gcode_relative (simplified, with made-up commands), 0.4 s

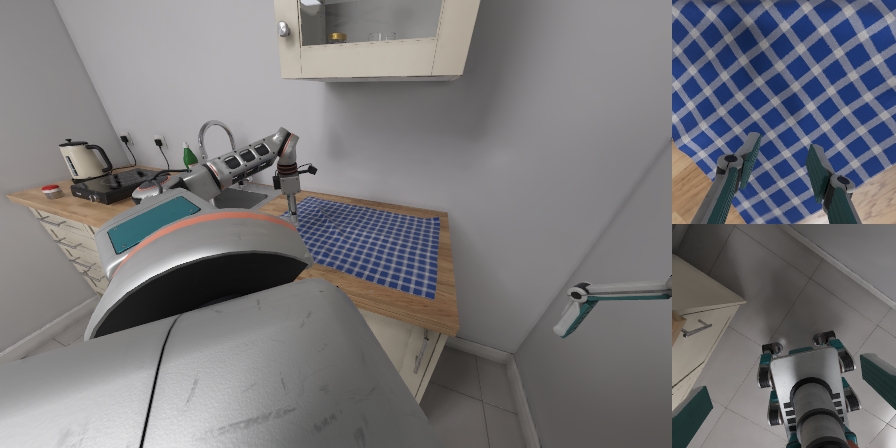R 416 44 1132, 0 0 -100, 0 -100 0, 144. L 243 807 989, 4 10 -99, -13 -99 -10, 50. Camera 88 82 1391, 35 78 -51, 91 -41 0

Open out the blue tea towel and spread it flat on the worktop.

T1 G91 G1 X0.1 Y0.0 Z0.0 A0.0 B0.0 C0.0 S144.0
T2 G91 G1 X-7.2 Y-16.0 Z-27.2 A-2.2 B0.8 C-0.6 S50.4
